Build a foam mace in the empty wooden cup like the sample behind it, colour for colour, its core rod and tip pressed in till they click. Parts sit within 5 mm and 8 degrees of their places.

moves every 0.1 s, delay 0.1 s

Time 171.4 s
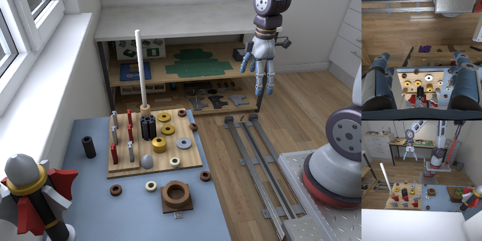C539 R563609444500600500516500401126t518426647i518574647m482574647r482426647e597488377

hold
B500496500
B500487500
B500473500
B500460500
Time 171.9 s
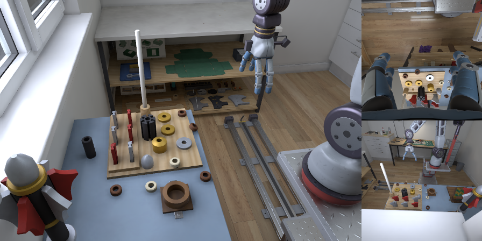C539 R563609447500600501516501401126t518426647i518574647m482574647r482426647e597488379

B500449501
B500441501
B499436501
B499435500
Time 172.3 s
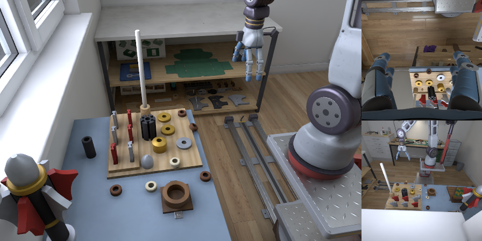C539 R559609469500600501516501401126t518426647i518574647m482574647r482426647e594488398

B500437500
B500442500
B500449501
B500460501
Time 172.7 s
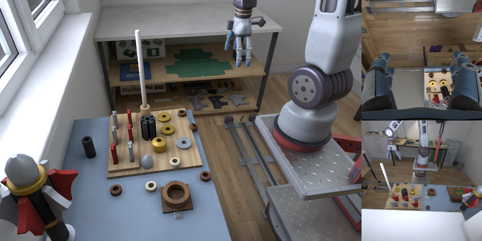C539 R556609492500600500516500401126t518426647i518574647m482574647r482426647e590488425

B500472500
B500486500
hold
hold
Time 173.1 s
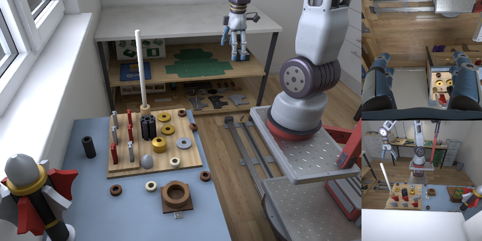C539 R554609505500600500516500401126t518426647i518574647m482574647r482426647e588488438

hold
hold
hold
R499495500t500502500i500498500m500498500r500502500
R496488498t500505500i500495500m500495500r500505500
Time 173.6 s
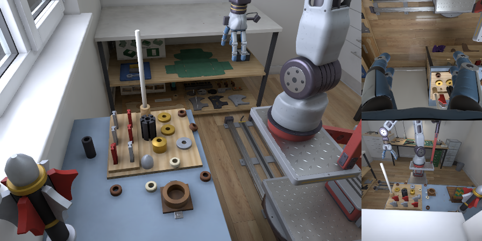C539 R554609504500600500516500401126t518426647i518574647m482574647r482426647e588488437

R488480495500502500500t500508500i500492500m500492500r500508500
R479475492500504500500t500510500i500490500m500490500r500510500
R468472488500505500500t500510500i500490500m500490500r500510500
R461472484500506501500t500508500i500490500m500490500r500510500
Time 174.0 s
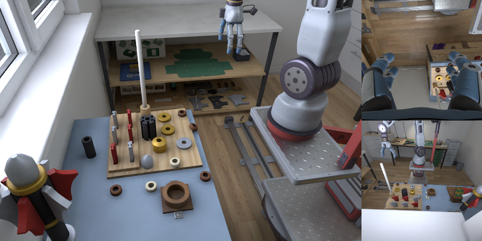C539 R548600502500600501512501401110t518437647i518563647m482563647r482437647e589488433

R457473482499507501500t500506500i500489500m500489500r500511500
R456475482499507501500t500505500i500489500m500489500r500511500
R455476482499507501500t500506500i500489500m500489500r500511500
R455477481500507501500t500507500i500490500m500490500r500510500
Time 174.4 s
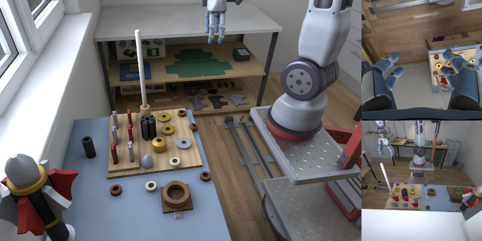C539 R529589494499600501503501400089t518445647i518550647m482550647r482450647e589488430

R454478481500508501500t500508500i500496500m500496500r500504500
R454478481500508501500t500508500i500496500m500496500r500504500
R454479482499507501500t500501500i500499500m500499500r500501500
R454480482499507501500t500510499i500478496m500478496r500522496
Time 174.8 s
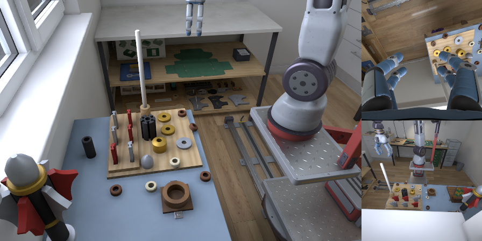C539 R510579486499600501491501400072t518455647i518543647m482543647r482457647e584488431

R453481481499508501500t500498500i500499500m500499500r500501500
R453481481500508501500t500501500i500503500m500503500r500497500
R452483481500507501500t500507499i500500501m500500501r500500501
R452485481500508500500t500503500i500504500m500504500r500496500
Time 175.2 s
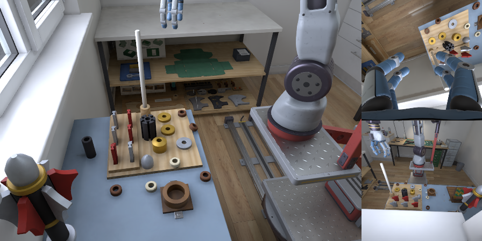C539 R490571478498600501480501402066t518456647i518539647m482539647r482461647e574490434

R451487481499508500500
R452490482499508499500
R456494483499507499500
R462499486500506499500
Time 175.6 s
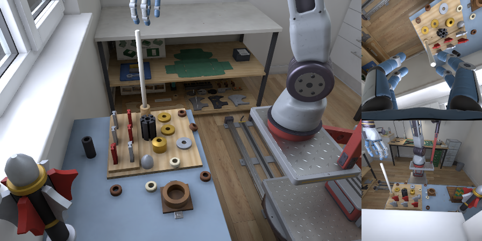C539 R470566471500600501469500405065t518459647i518541647m482541647r482459647e560494436

R474503491500504500500
R485507495500503500500
hold
R499502499
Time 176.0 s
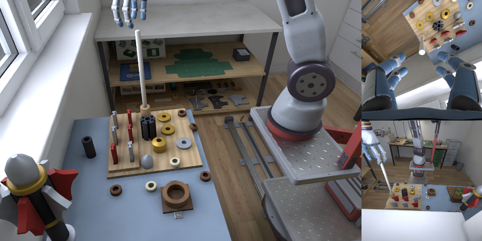C539 R460567467501600501463501407066t518459647i518541647m482541647r482459647e549499437

hold
hold
hold
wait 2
R499509500t500504500i500496500m500496500r500504500
